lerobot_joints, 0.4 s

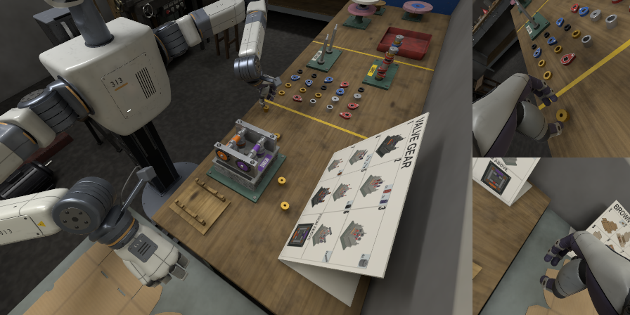R joints 103 65 -96 112 71 -68 49, 563 -285 136, 0 0 -100, 100 5 0, 24, tips 15 27 124, 23 66 126, 7 67 125, -9 40 66, -21 39 59. L joints 114 64 -122 131 74 -109 153, 396 359 56, 0 0 -100, 0 -100 0, 35, tips 15 -22 125, 24 -72 126, 7 -72 125, -10 -41 66, -21 -39 60. Torso joints 624. Camera 766 -271 657, -40 44 -80, 80 60 -6
{"right_j1.pos": 103.3, "right_j2.pos": 65.0, "right_j3.pos": -96.1, "right_j4.pos": 112.0, "right_j5.pos": 70.7, "right_j6.pos": -67.6, "right_j7.pos": 48.5, "right_grip.pos": 25, "right_thumb_x.pos": 14.9, "right_thumb_y.pos": 27.2, "right_thumb_z.pos": 124.0, "right_index_x.pos": 23.5, "right_index_y.pos": 66.3, "right_index_z.pos": 125.5, "right_middle_x.pos": 6.5, "right_middle_y.pos": 66.7, "right_middle_z.pos": 125.1, "right_ring_x.pos": -9.5, "right_ring_y.pos": 40.1, "right_ring_z.pos": 65.9, "right_little_x.pos": -21.1, "right_little_y.pos": 38.6, "right_little_z.pos": 59.3, "left_j1.pos": 113.5, "left_j2.pos": 63.9, "left_j3.pos": -121.8, "left_j4.pos": 130.5, "left_j5.pos": 74.4, "left_j6.pos": -108.8, "left_j7.pos": 153.2, "left_grip.pos": 37, "left_thumb_x.pos": 14.6, "left_thumb_y.pos": -22.0, "left_thumb_z.pos": 124.5, "left_index_x.pos": 23.9, "left_index_y.pos": -72.0, "left_index_z.pos": 125.6, "left_middle_x.pos": 6.6, "left_middle_y.pos": -72.3, "left_middle_z.pos": 125.3, "left_ring_x.pos": -9.6, "left_ring_y.pos": -40.8, "left_ring_z.pos": 65.6, "left_little_x.pos": -20.9, "left_little_y.pos": -39.0, "left_little_z.pos": 59.6, "t1.pos": 623.8}

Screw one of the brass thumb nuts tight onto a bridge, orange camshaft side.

{"right_j1.pos": 103.4, "right_j2.pos": 64.9, "right_j3.pos": -96.1, "right_j4.pos": 112.1, "right_j5.pos": 70.7, "right_j6.pos": -67.7, "right_j7.pos": 48.7, "right_grip.pos": 25, "right_thumb_x.pos": 15.2, "right_thumb_y.pos": 27.5, "right_thumb_z.pos": 123.8, "right_index_x.pos": 23.4, "right_index_y.pos": 66.2, "right_index_z.pos": 125.5, "right_middle_x.pos": 6.5, "right_middle_y.pos": 66.7, "right_middle_z.pos": 125.1, "right_ring_x.pos": -9.5, "right_ring_y.pos": 40.1, "right_ring_z.pos": 65.9, "right_little_x.pos": -21.3, "right_little_y.pos": 39.1, "right_little_z.pos": 58.6, "left_j1.pos": 110.5, "left_j2.pos": 63.7, "left_j3.pos": -122.9, "left_j4.pos": 130.1, "left_j5.pos": 71.6, "left_j6.pos": -106.8, "left_j7.pos": 154.4, "left_grip.pos": 37, "left_thumb_x.pos": 14.7, "left_thumb_y.pos": -21.8, "left_thumb_z.pos": 124.5, "left_index_x.pos": 23.9, "left_index_y.pos": -72.1, "left_index_z.pos": 125.6, "left_middle_x.pos": 6.6, "left_middle_y.pos": -72.4, "left_middle_z.pos": 125.2, "left_ring_x.pos": -9.6, "left_ring_y.pos": -40.8, "left_ring_z.pos": 65.6, "left_little_x.pos": -21.1, "left_little_y.pos": -39.0, "left_little_z.pos": 59.3, "t1.pos": 623.8}
